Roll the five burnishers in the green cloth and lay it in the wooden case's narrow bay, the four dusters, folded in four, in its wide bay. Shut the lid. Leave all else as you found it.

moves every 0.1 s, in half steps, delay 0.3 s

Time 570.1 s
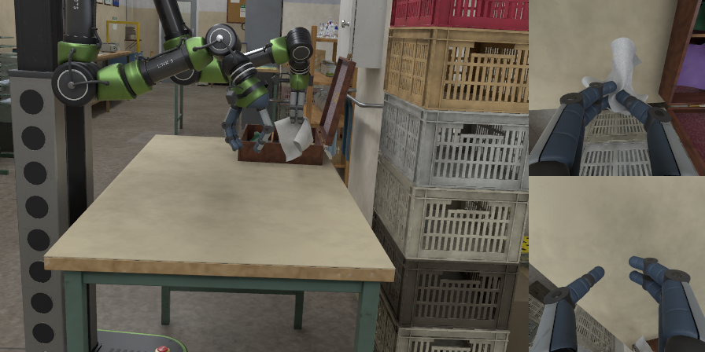C514 R492565574500600500409500543034t500474645i512525647m488525646e394535583 L528565695500600500513500599000t500505645i512491647m488489647e443530689

L505498539
L501498521
hold
L497498503502500499500
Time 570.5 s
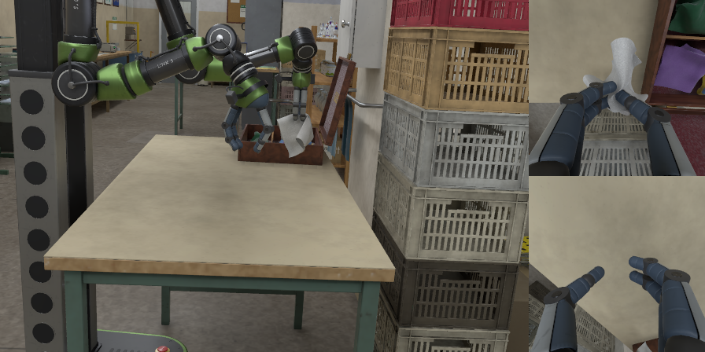C514 R492565574500600500409500543034t500474645i512525647m488525646e394535583 L530565707500600499507501600000t500505645i512491647m488489647e445529692

hold
L497498499
hold
hold
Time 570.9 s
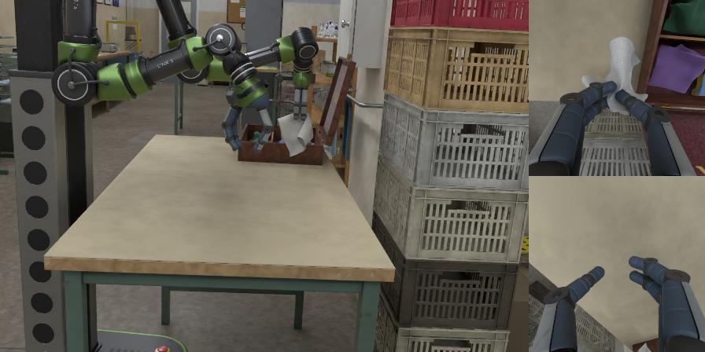C514 R492565574500600500409500543034t500474645i512525647m488525646e394535583 L531565709500600500506500600000t500505645i512491647m488489647e445529692

hold
hold
hold
hold
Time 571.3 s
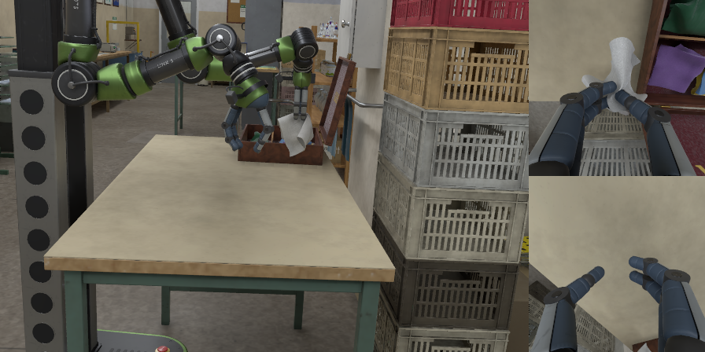C514 R492565574500600500409500543034t500474645i512525647m488525646e394535583 L531565709500600500506500600000t500505645i512491647m488489647e445529692

hold
hold
hold
hold
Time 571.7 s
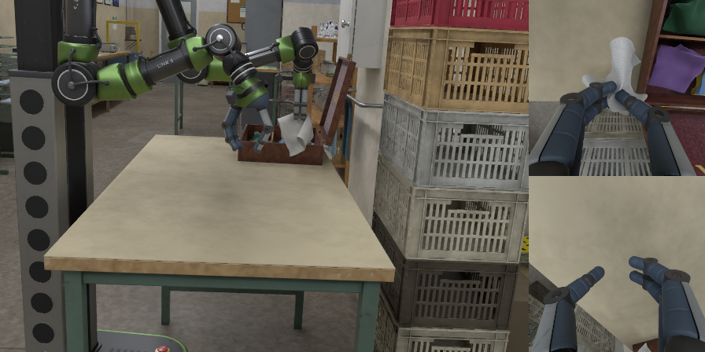C514 R492565574500600500409500543034t500474645i512525647m488525646e394535583 L531565709500600500506500600000t500505645i512491647m488489647e445529692

hold
hold
hold
L503508497500506500500
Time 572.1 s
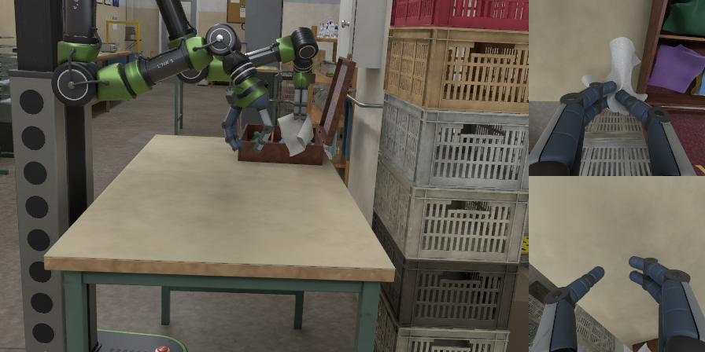C514 R492565574500600500409500543034t500474645i512525647m488525646e394535583 L531565709500600500506500600000t500505645i512491647m488489647e445529692

L509518495500514500500
L516528492500522500500
L521534493499526498500
L521538495499526498500
L521540499499524498500
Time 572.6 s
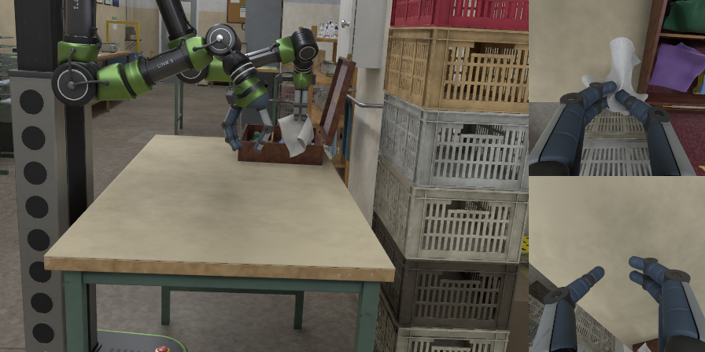C514 R492565574500600500409500543034t500474645i512525647m488525646e394535583 L532566709500600500510500599000t500505645i512491647m488489647e445529692

L517540507500518500500
L515538518500512500500
L510536535500508500500
L507534546499506498500
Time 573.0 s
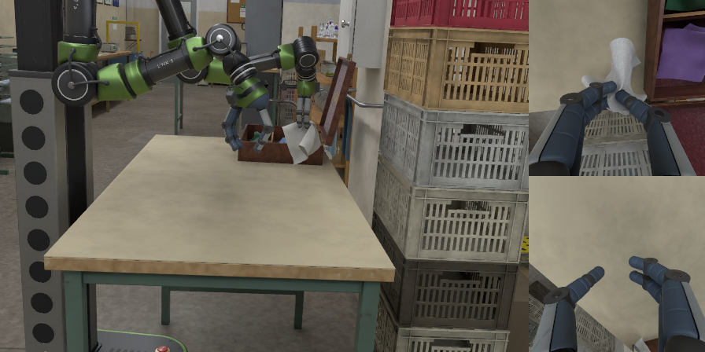C514 R492565574500600500409500543034t500474645i512525647m488525646e394535583 L535573708500600500524500597000t500505645i512491647m488489647e446529692

L504532556499506498500
L501528559499506498500
L499522559
L497518558497500499500
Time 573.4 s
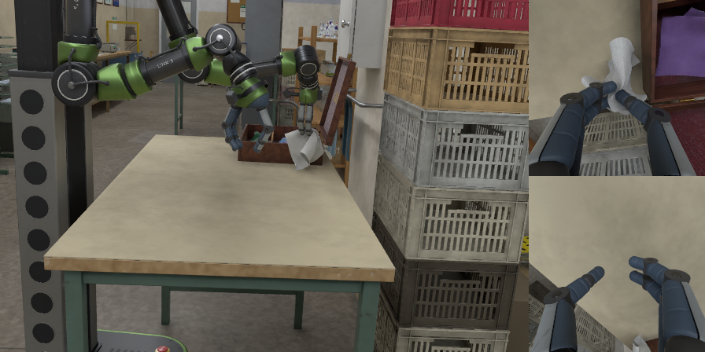C514 R492565574500600500409500542034t500474645i512525647m488525646e394535583 L537579713500600500529500596000t500505645i512491647m488489647e446529694

L497514558496498499500
L495514559494496500500
L495512559492496501500
L492510558492494501500
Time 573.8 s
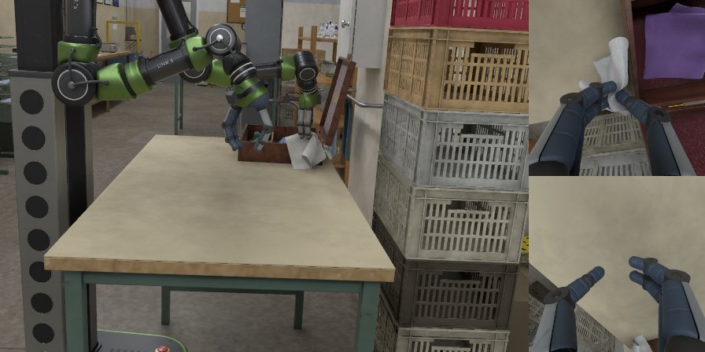C514 R492565574500600500409500543034t500474645i512525647m488525646e394535583 L538583723500600499531501595000t500505645i512491647m488490647e446529697

L491508554492494501500
L490506552492492501500
L492506549490490501500
L493504549490488501500
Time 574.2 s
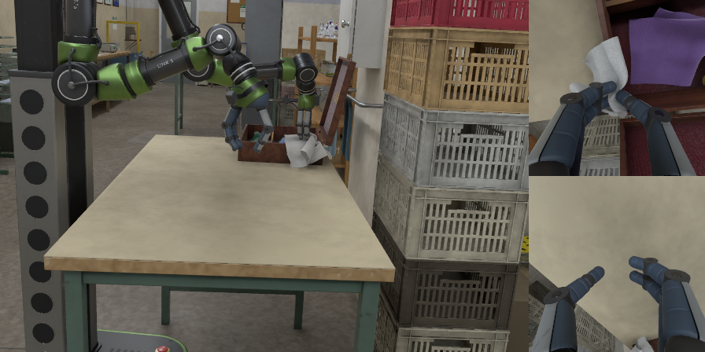C514 R492565574500600500409500543034t500474645i512525647m488525646e394535583 L537585732500600494528506596000t500505645i512491647m488490647e448528701

L493506547490486501500
L492506545490486501500
L494502532
hold
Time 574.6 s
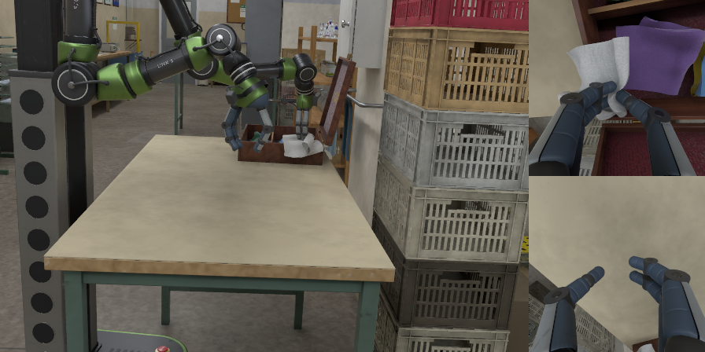C514 R492565574500600500409500543034t500474645i512525647m488525646e394535583 L536586740499599489523511597000t500505645i512491647m488490647e450526705

hold
hold
L497498499
hold
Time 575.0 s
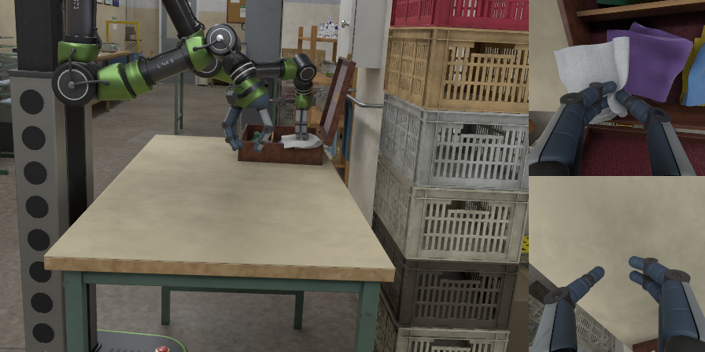C514 R492565574500600500409500543034t500474645i512525647m488525646e394535583 L536587745499599485518515597000t500505645i512491647m488490647e452525707

hold
hold
hold
L497498497
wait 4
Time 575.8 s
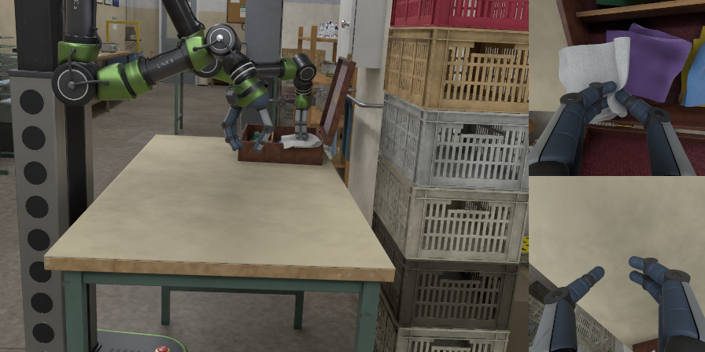C514 R492565574500600500409500543034t500474645i512525647m488525646e394535583 L536587745499599485518515597000t500505645i512491647m488490647e452525707

L498502511496498501500
L495506523492496501500
L496510537490494501500
L495514546488492502500
L493518549486492503500
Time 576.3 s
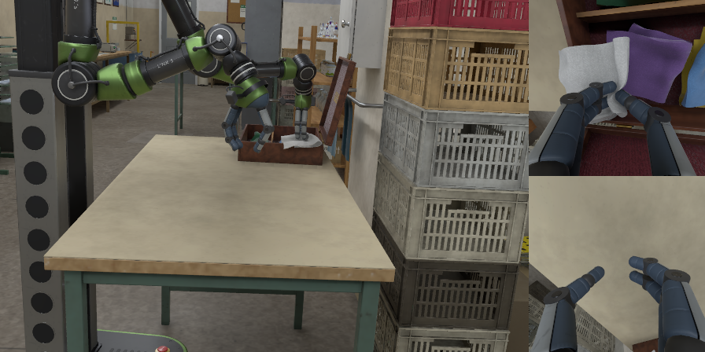C514 R492565574500600500409500543034t500474645i512525647m488525646e394535583 L536588746499599483517517597000t500505645i512491647m488490647e452525708

L492518551486492503500
L492520549488492502500
L493520549488494502500
L493522547488494502500
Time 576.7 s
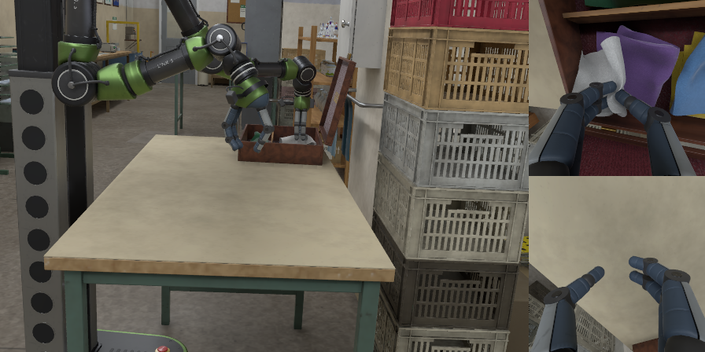C514 R492565574500600500409500543034t500474645i512525647m488525646e394535583 L535590753498597476512524596000t500505645i512491647m488490647e456522713

L494522544488496502500
L495520540490496501500
L496516531494496500500
L496510520
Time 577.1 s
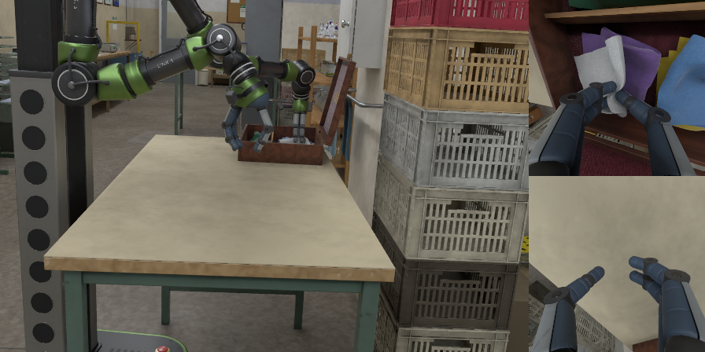C514 R492565574500600500409500543034t500474645i512525647m488525646e394535583 L534594761498595469509531595000t500505645i512491647m488490647e460517720

hold
L497500503500500500500
hold
hold
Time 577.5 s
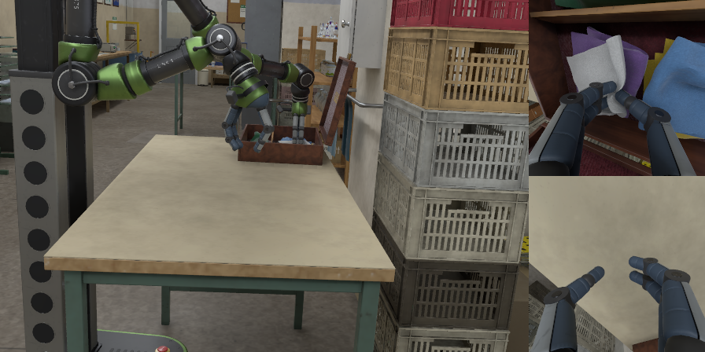C514 R492565575500600500409500543034t500474645i512525647m488525646e394535583 L534597765498594466507534594000t500505645i512491647m488490647e463514724

hold
L498498501t500488494i500510496m500510496
L499498503502500499500t500496497i500505498m500506498
L498498505506500500500t500507499i500497499m500498499
L498500507t500507500i500498500m500499500
L498500507508500499500t500514501i500490500m500491500
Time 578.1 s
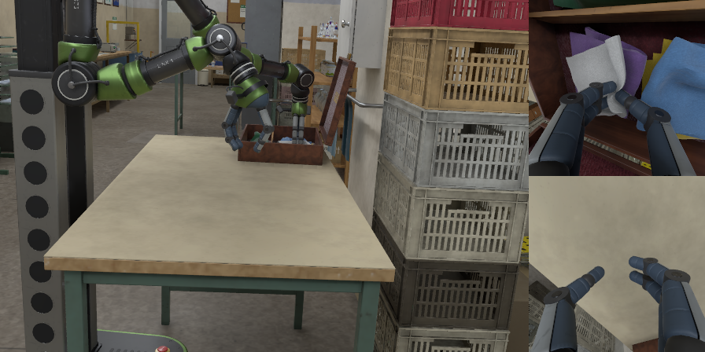C514 R492565575500600500409500543034t500474645i512525647m488525646e394535583 L534597766498594466507534594000t500505645i512491647m488490647e464513725

L497498510t500508501i500494500m500495500
L498496511508500499500t500507500i500493500m500494500
L499496515m500497500
L500494517506502500500
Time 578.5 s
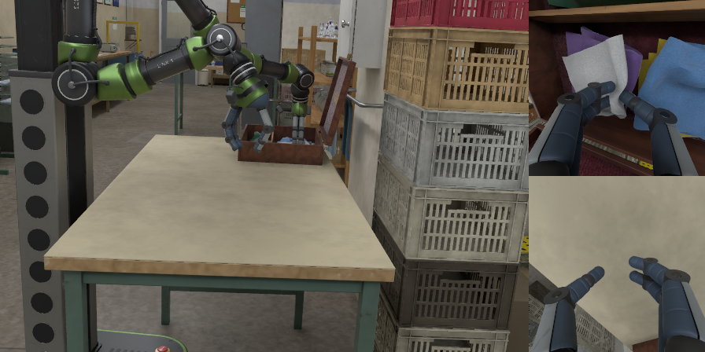C514 R492565574500600500409500543034t500474645i512525647m488525646e394535583 L534597767498595469507531595012t500516645i512486646m488486647e463514724

L498492520506502500500t500501500m500498500
L498490518508502499500m500499500
L496486514508502497500t500502500i500498500m500498500
L497480510506502498500
